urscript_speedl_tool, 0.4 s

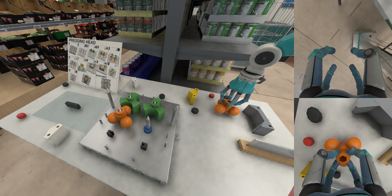R 397 329 340, 0 100 -1, -53 -1 -85, 26, tips 0 -20 123, 21 0 123, 0 20 122, -20 0 123. L -464 208 -84, 0 100 1, 39 -1 92, 54, tips 0 34 123, 33 0 123, 0 -34 123, -33 0 123. Base. Head -25 42. Camera 1222, 0 67 74, 100 0 0

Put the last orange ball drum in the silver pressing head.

speedl(in_tool([0.001, 0.000, -0.027, 0.00, 0.00, 0.00]), a=5) # right
rq_move(231) # right
set_thumb([0.000, 0.000, 0.000]) # right
set_index([0.000, 0.000, 0.000]) # right
set_middle([0.000, 0.000, 0.000]) # right
set_ring([0.000, 0.000, 0.000]) # right
speedl(in_tool([0.000, 0.000, 0.000, 0.00, 0.00, 0.00]), a=5) # left
rq_move(146) # left
set_thumb([0.000, 0.000, 0.000]) # left
set_index([0.000, 0.000, 0.000]) # left
set_middle([0.000, 0.000, 0.000]) # left
set_ring([0.000, 0.000, 0.000]) # left
set_base([0.000, 0.000, 0.000])
set_head([0.00, 0.00])
